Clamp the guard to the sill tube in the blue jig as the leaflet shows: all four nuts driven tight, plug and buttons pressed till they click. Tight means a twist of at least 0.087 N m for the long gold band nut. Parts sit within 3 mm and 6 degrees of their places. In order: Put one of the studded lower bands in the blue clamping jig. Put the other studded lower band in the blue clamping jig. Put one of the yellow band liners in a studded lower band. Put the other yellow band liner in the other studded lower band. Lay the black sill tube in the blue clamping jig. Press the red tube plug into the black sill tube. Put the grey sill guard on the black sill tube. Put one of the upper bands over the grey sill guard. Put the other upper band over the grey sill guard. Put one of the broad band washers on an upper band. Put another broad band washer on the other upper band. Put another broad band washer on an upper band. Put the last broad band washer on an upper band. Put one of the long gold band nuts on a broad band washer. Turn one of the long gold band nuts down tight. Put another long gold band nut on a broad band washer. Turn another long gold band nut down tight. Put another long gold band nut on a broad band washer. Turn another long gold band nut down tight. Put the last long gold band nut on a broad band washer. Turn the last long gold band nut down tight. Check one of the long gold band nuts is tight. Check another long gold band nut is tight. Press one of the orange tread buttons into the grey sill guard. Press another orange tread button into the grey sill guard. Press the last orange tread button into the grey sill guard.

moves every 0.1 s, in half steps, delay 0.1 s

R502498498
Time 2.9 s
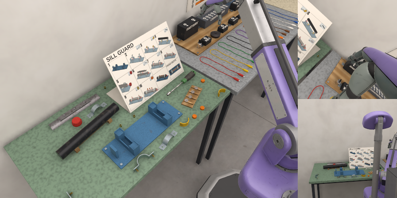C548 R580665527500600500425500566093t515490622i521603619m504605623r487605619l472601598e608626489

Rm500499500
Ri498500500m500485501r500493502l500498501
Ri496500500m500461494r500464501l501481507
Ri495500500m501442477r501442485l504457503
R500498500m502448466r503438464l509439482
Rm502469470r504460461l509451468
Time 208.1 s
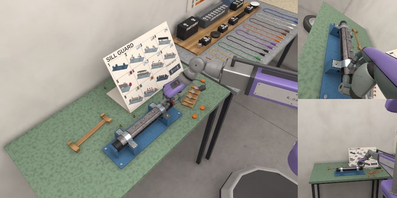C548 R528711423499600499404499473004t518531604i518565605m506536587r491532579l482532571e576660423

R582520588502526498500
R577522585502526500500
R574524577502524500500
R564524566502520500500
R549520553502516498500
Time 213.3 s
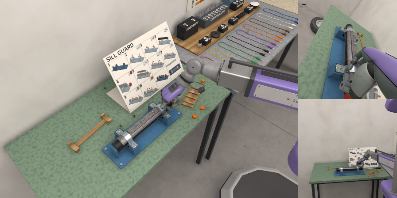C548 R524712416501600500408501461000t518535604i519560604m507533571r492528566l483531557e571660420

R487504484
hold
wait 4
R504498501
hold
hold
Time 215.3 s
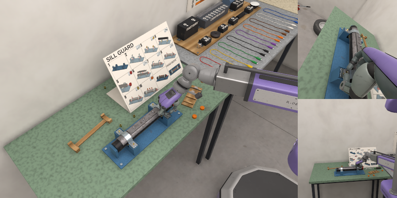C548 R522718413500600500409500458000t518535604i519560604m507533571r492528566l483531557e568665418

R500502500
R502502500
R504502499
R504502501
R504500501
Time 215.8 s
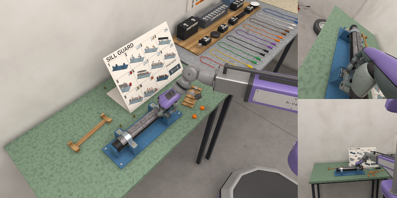C548 R521719413500600500409500458000t518535604i519560604m507533571r492528566l483531557e568666418

hold
hold
Rt500501499i500497498
R504496499t500499500i500500499r500500501l499500500
Ri500501500r500500501l499500500
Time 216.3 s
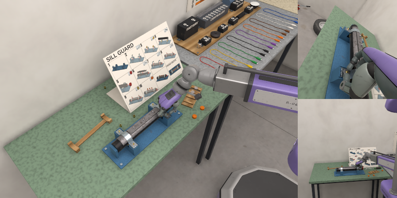C548 R522719413500600500409500458000t518535604i519561604m507533571r492528566l483531557e568666418

R502498502r500500499l501500500
R502498502t500498500i500501500r500500499l501500500
R502496502t500497500i500502501m500500503r500500501l501500502
R502492500i499503501m500501508r500500503l500500506
R502488500m500502509r499503506l500499507
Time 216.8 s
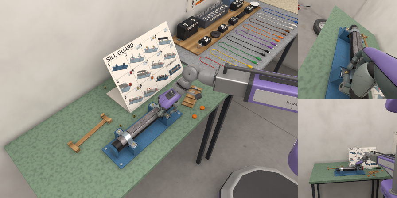C548 R522719413500600500409500458000t518532604i519562604m507533573r492528567l483531558e568666418

R502480500m500503509r499502506l499501508
R502470502m500501503r499502506l499500504
R502462502m500501503r500500505l500501503
R504460501m500501503r500501503l500501502
R504472499r500501502l500501505
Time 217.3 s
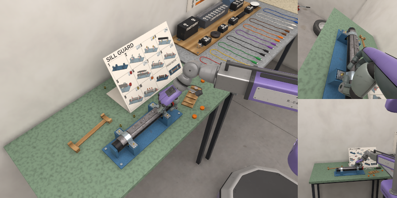C548 R522713413500600500409500458003t518531604i518564605m507535582r491531576l482531566e568662418

Rm499501503
R502496500
Rm500500502
R502498502
R513498516500504500500m500500501
R531498541500510500500l500501501
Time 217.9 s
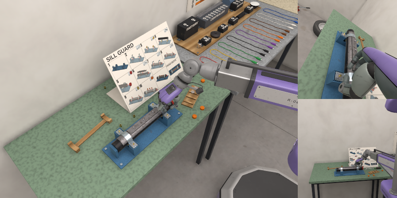C548 R522710413500600500409500458004t518531604i518564605m507536587r491532578l482532570e568659418

R554500568500518500500
R569504586500524500500
R577508595502528500500
R577512597502528500500
R577516599502528500500
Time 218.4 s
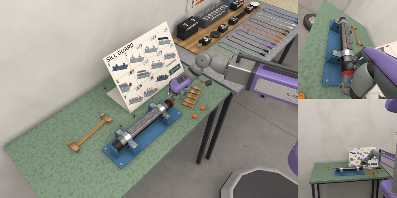C548 R535711431500600500403500474004t518531604i518564605m506536587r491532578l482532570e581660427

R577520599502526500500
R575522597502526500500
R570524590502526500500
R559524575502522500500
R549520561502518500500
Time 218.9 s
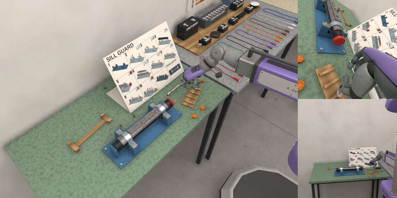C548 R553717453499600500400499496004t518531604i518564605m506536587r491532578l482532570e598664440

R531514539
R515506520500506498500
hold
hold
hold
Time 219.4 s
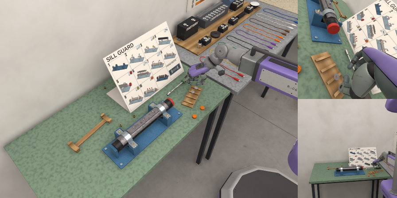C548 R558719460500600500400500503004t518531604i518564605m506536587r491532578l482532570e603667445

hold
hold
R502500498
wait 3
R502522500
R502544500
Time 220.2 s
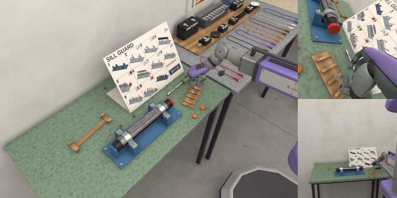C548 R558720460500600500400500503004t518531604i518564605m506536587r491532578l482532570e603667445

R502554500
R502546500
R502536498
R502526498
R502514500
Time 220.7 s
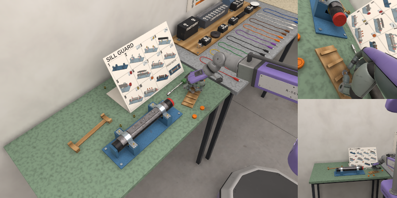C548 R558731460500600500400500503004t518531604i518564605m506536587r491532578l482532570e603675445

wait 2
Rt500502500i500498500
Rt500505500i501495499
hold
Ri501496499
Rt500497500i500496499
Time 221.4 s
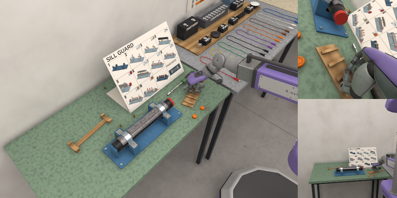C548 R558732460500600500400500503000t518534604i519561604m506536587r491532578l482532570e603677445

Rt500498499i500499500
Rt500502498i500497499m500499498r500499497l501500498
Rt500504498i500497499m500498496r500499496l502499496
Rt501505498i501496498m500498496r500499496
Rt500504498m500498496r500499496l502499496
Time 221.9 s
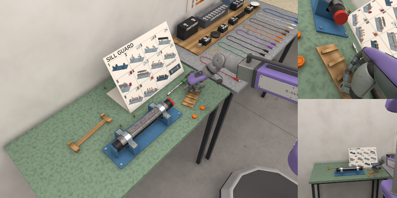C548 R558732460500600500400500503000t518534604i519559604m506535585r491531576l482532568e603677445

Rm500498496r500499496l501499496
Rm500499496r500499496l501499496
Rm501499496r500499496l501499496
Rm501499496r500499496l501500497
R500488500m500499496r500499496
